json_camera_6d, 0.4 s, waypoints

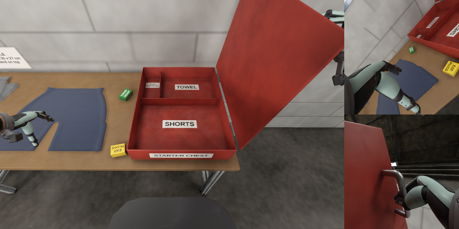R 376 -246 418, -82 -43 39, -5 -62 -78, 0, tips 12 36 103, 18 38 104, 4 38 103. L -441 57 529, 0 62 79, 1 79 -62, 81, tips 13 10 103, 18 -89 104, 3 -89 105. Base. Head 0 52. Camera 1556, 0 -62 -79
{"right": {"position": [0.376, -0.246, 0.418], "rotation": [-0.574, 0.659, -0.485, -0.048, -0.619, -0.784], "gripper": 0.000, "thumb": [0.012, 0.036, 0.103], "index": [0.018, 0.038, 0.104], "middle": [0.004, 0.038, 0.103]}, "left": {"position": [-0.441, 0.057, 0.529], "rotation": [1.000, -0.007, 0.004, 0.008, 0.788, -0.616], "gripper": 0.081, "thumb": [0.013, 0.010, 0.103], "index": [0.018, -0.089, 0.104], "middle": [0.003, -0.089, 0.105]}, "base": [0.000, 0.000, 0.000], "head": [-0.001, 0.902]}

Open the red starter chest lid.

{"right": {"position": [0.400, -0.249, 0.418], "rotation": [-0.575, 0.650, -0.497, -0.013, -0.615, -0.789], "gripper": 0.000, "thumb": [0.018, 0.069, 0.081], "index": [0.015, 0.016, 0.090], "middle": [0.004, 0.030, 0.097]}, "left": {"position": [-0.442, 0.057, 0.529], "rotation": [1.000, -0.008, 0.002, 0.008, 0.787, -0.616], "gripper": 0.081, "thumb": [0.013, 0.010, 0.103], "index": [0.018, -0.089, 0.104], "middle": [0.003, -0.089, 0.105]}, "base": [0.000, 0.000, 0.000], "head": [0.001, 0.902]}
